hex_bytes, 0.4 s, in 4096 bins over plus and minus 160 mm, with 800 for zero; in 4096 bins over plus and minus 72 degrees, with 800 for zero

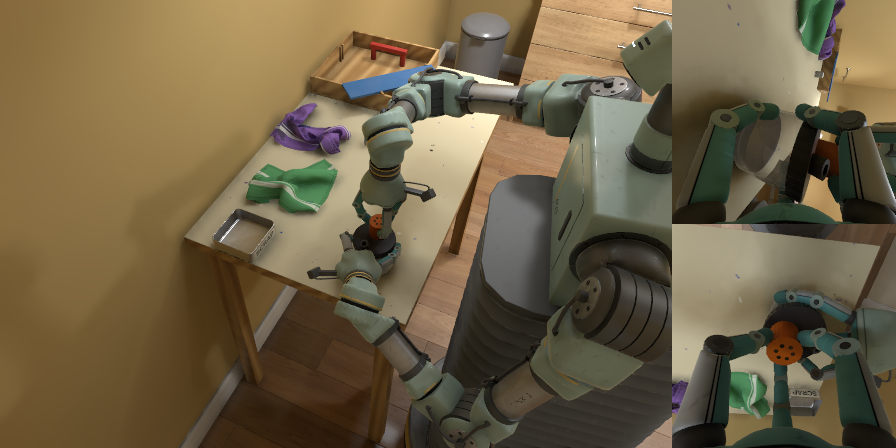R 83 844 748, 0 100 0, -77 0 -63, 33, tips 0 -22 145, 18 15 146, -26 10 146. L 34 917 740, 2 42 91, -49 -79 37, 69, tips 0 24 145, 17 -4 142, -77 -39 142. Base. Camera 961, -1 75 66, 100 1 0

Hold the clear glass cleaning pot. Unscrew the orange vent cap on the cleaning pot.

7E87F87FE8027FB279DDF8008008008177E28048058168038008008008008008009F080080C80080A7FA80E7F77F080A800800800
